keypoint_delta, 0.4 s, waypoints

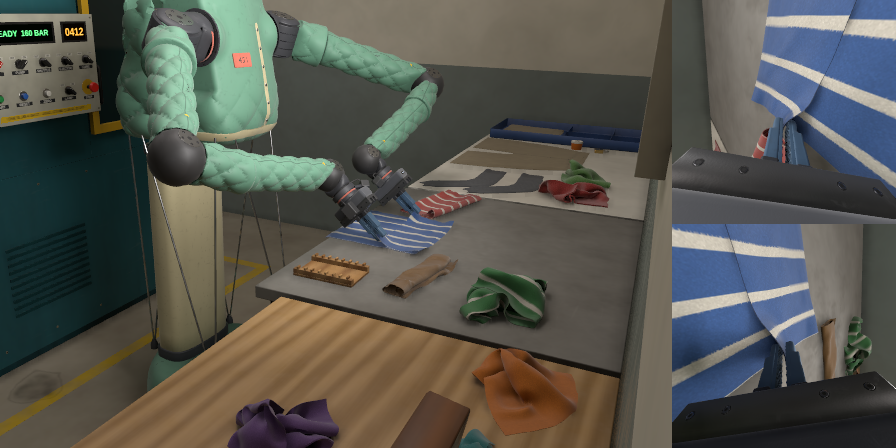R 125 564 1587, 66 67 -34, 59 -74 -31, 7. L 242 564 1796, 69 67 -27, -60 74 30, 6. Base. Camera 1393, 1 32 95, 100 -2 0

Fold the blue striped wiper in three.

R498498501498504501503497499 L498498501497504502504495498 B500500500
